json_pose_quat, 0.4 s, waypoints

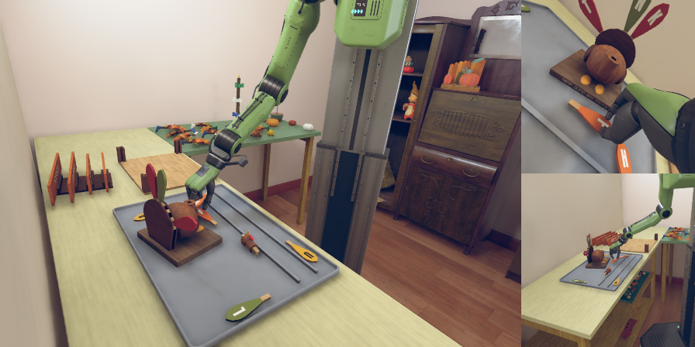R 387 -359 37, -2 -7 -100, 94 -33 0, 8, tips 15 32 124, 15 64 125, 6 45 64, -10 43 57. Base. Camera 1060 142 495, -85 -38 -37, -43 90 6
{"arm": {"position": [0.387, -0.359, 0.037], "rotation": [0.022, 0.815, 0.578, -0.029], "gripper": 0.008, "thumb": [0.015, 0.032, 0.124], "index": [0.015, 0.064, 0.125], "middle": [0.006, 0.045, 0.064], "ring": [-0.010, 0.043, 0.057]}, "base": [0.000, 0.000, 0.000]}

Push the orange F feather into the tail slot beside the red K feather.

{"arm": {"position": [0.438, -0.409, 0.157], "rotation": [0.186, 0.715, 0.674, -0.002], "gripper": 0.000, "thumb": [0.016, 0.046, 0.120], "index": [0.017, 0.051, 0.121], "ring": [-0.010, 0.043, 0.056]}}
